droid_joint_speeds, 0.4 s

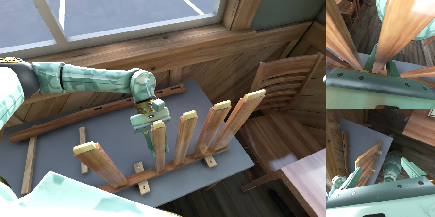R joints 119 66 -98 109 -101 104 -148, 433 -288 1176, 7 27 -96, -35 -90 -28, 110. L joints 72 42 -92 104 -83 86 63, 293 85 957, -63 -48 -61, -60 80 0, 32. Torso joints 380. Base. Head 17 53. Camera 123 22 1408, 57 18 -80, 29 -96 0

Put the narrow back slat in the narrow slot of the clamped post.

[0.00, 0.00, 0.00, 0.00, 0.00, 0.00, 0.00, 0.00, -0.01, -0.01, -0.01, -0.03, 0.00, 0.00, -0.02, 0.80, 0.000, 0.000, 0.000, 0.000, 0.00, 0.00]
